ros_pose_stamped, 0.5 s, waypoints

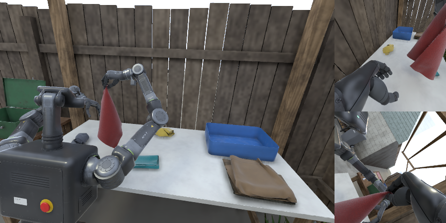R 483 -10 446, 15 65 -75, -45 72 53, 0, tips 15 41 125, 22 52 126, 5 50 126, -12 47 121, -28 49 109. L 588 159 212, -45 -36 -82, -61 79 0, 52, tips 15 -13 124, 21 -80 125, 4 -80 126, -13 -81 121, -27 -82 109. Base. Camera -361 -491 641, 93 12 -35, 14 -99 4
right_pose: {position: {x: 0.4834, y: -0.0100, z: 0.4455}, orientation: {x: -0.195, y: 0.914, z: 0.323, w: 0.151}}
right_gripper: {position: 0.0000}
right_thumb: {thumb_x: 0.0149, thumb_y: 0.0407, thumb_z: 0.1247}
right_index: {index_x: 0.0215, index_y: 0.0518, index_z: 0.1261}
right_middle: {middle_x: 0.0049, middle_y: 0.0503, middle_z: 0.1258}
right_ring: {ring_x: -0.0122, ring_y: 0.0470, ring_z: 0.1214}
right_little: {little_x: -0.0276, little_y: 0.0488, little_z: 0.1087}
left_pose: {position: {x: 0.5882, y: 0.1586, z: 0.2121}, orientation: {x: 0.310, y: -0.901, z: 0.099, w: 0.286}}
left_gripper: {position: 0.0519}
left_thumb: {thumb_x: 0.0152, thumb_y: -0.0134, thumb_z: 0.1241}
left_index: {index_x: 0.0212, index_y: -0.0805, index_z: 0.1250}
left_middle: {middle_x: 0.0038, middle_y: -0.0800, middle_z: 0.1257}
left_ring: {ring_x: -0.0127, ring_y: -0.0811, ring_z: 0.1211}
left_little: {little_x: -0.0274, little_y: -0.0825, little_z: 0.1094}
base: {forward: 0.0000, left: 0.0000, turn_left: 0.000}

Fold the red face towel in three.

right_pose: {position: {x: 0.4836, y: -0.0096, z: 0.4459}, orientation: {x: -0.195, y: 0.914, z: 0.323, w: 0.151}}
right_gripper: {position: 0.0002}
right_thumb: {thumb_x: 0.0204, thumb_y: 0.0783, thumb_z: 0.1035}
right_index: {index_x: 0.0189, index_y: 0.0285, index_z: 0.1150}
right_middle: {middle_x: 0.0050, middle_y: 0.0394, middle_z: 0.1199}
right_ring: {ring_x: -0.0122, ring_y: 0.0469, ring_z: 0.1214}
right_little: {little_x: -0.0275, little_y: 0.0487, little_z: 0.1087}
left_pose: {position: {x: 0.5873, y: 0.1595, z: 0.2123}, orientation: {x: 0.309, y: -0.903, z: 0.097, w: 0.281}}
left_gripper: {position: 0.0521}
left_thumb: {thumb_x: 0.0150, thumb_y: -0.0142, thumb_z: 0.1243}
left_index: {index_x: 0.0214, index_y: -0.0811, index_z: 0.1253}
left_middle: {middle_x: 0.0037, middle_y: -0.0800, middle_z: 0.1257}
left_little: {little_x: -0.0273, little_y: -0.0827, little_z: 0.1094}
